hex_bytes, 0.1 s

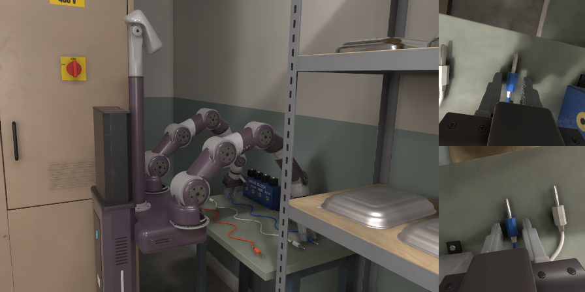R 352 590 1317, 18 94 -28, -86 1 -51, 33. L 63 590 1796, -18 94 29, 86 0 52, 32. Base. Camera 607, 0 18 98, 100 -2 0

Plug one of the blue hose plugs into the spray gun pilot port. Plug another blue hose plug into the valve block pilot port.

805800806800800800FFF7FA8008027FA8087FCFFF800800800
